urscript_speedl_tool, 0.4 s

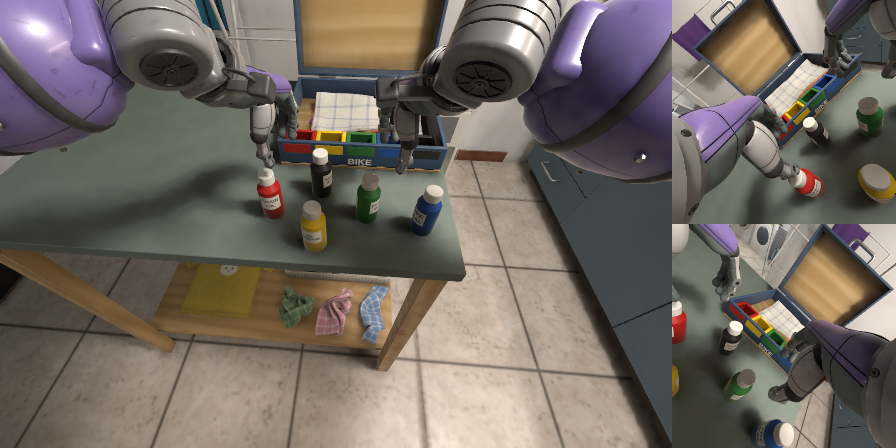R 88 269 353, 0 100 7, -17 -7 98, 52, tips 15 13 125, 21 80 125, 4 80 125, -13 81 121. L -87 268 363, 2 100 7, -33 7 -94, 52, tips 15 -13 125, 21 -80 125, 4 -80 126, -12 -81 121. Base. Head 5 52. Camera 396, 0 79 62, 100 0 0

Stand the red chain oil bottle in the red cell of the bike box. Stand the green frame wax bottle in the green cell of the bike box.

speedl(in_tool([0.074, -0.039, 0.002, 0.12, 0.04, -0.22]), a=5) # right
rq_move(118) # right
set_thumb([0.000, 0.000, 0.000]) # right
set_index([0.000, 0.000, 0.000]) # right
set_middle([0.000, 0.000, 0.000]) # right
set_ring([0.000, 0.000, 0.000]) # right
speedl(in_tool([-0.019, 0.061, 0.001, -0.12, 0.03, 0.23]), a=5) # left
rq_move(117) # left
set_thumb([0.000, 0.000, 0.000]) # left
set_index([0.000, 0.000, 0.000]) # left
set_middle([0.000, 0.000, 0.000]) # left
set_ring([0.000, 0.000, 0.000]) # left
set_base([0.000, 0.000, 0.000])
set_head([0.00, 0.00])
